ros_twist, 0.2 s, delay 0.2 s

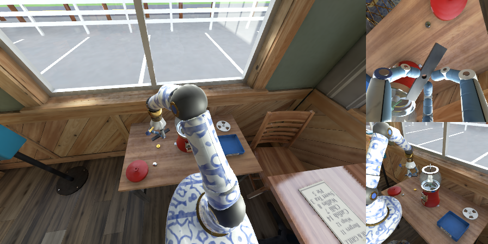R 494 231 240, -1 1 -100, 90 45 0, 23, tips 0 -23 132, 13 10 131, -14 11 130. Base. Head -7 49. Camera 18 141 883, 66 -8 -75, -12 -99 0

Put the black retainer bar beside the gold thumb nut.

twist: {linear: {x: -0.007, y: 0.017, z: -0.237}, angular: {x: 0.02, y: -0.03, z: 0.07}}
gripper: {position: 0.008}
thumb: {thumb_x: 0.000, thumb_y: 0.000, thumb_z: 0.000}
index: {index_x: 0.000, index_y: 0.000, index_z: 0.000}
middle: {middle_x: 0.000, middle_y: 0.000, middle_z: 0.000}
cmd_vel: {linear: {x: 0.000, y: 0.000}, angular: {z: 0.00}}
head: {pan: 0.00, tilt: 0.00}
